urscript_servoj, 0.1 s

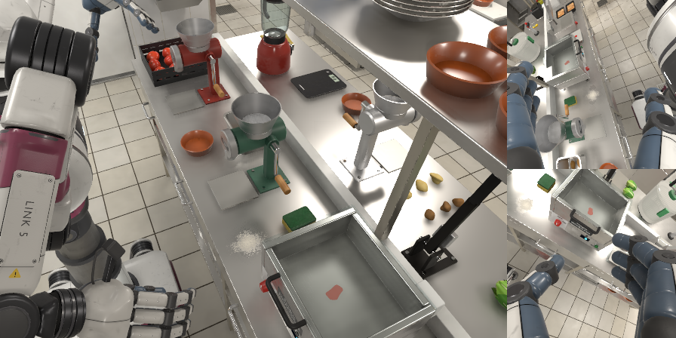R joints 154 -1 -103 136 -111 91 95, 236 -494 449, 77 5 -63, 42 -78 46, 57, tips 0 -43 145, 23 32 147, 0 32 147, -23 32 147. L joints 145 55 86 118 -26 -56 40, 306 45 615, 5 -82 -57, -87 25 -43, 126, tips 0 76 145, 23 -74 147, 0 -74 147, -23 -74 147. Torso joints 337. Camera 248 -773 1020, 29 62 -73, 91 -42 0
servoj([2.6925, -0.0171, -1.8005, 2.3680, -1.9353, 1.5930, 1.6621]) # right
rq_move(139) # right
set_thumb([0.000, -0.043, 0.145]) # right
set_index([0.023, 0.032, 0.147]) # right
set_middle([0.000, 0.032, 0.147]) # right
set_ring([-0.023, 0.032, 0.147]) # right
servoj([2.5352, 0.9573, 1.4937, 2.0614, -0.4489, -0.9818, 0.7045]) # left
rq_move(0) # left
set_thumb([0.000, 0.076, 0.145]) # left
set_index([0.023, -0.074, 0.147]) # left
set_middle([0.000, -0.074, 0.147]) # left
set_ring([-0.023, -0.074, 0.147]) # left
set_torso([0.337])

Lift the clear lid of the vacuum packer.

servoj([2.6389, 0.0825, -1.7155, 2.4040, -1.8455, 1.5572, 1.3781]) # right
rq_move(167) # right
set_thumb([0.000, -0.031, 0.145]) # right
set_index([0.023, 0.029, 0.147]) # right
set_middle([0.000, 0.029, 0.147]) # right
set_ring([-0.023, 0.029, 0.147]) # right
servoj([2.5341, 0.9568, 1.4934, 2.0596, -0.4487, -0.9833, 0.7029]) # left
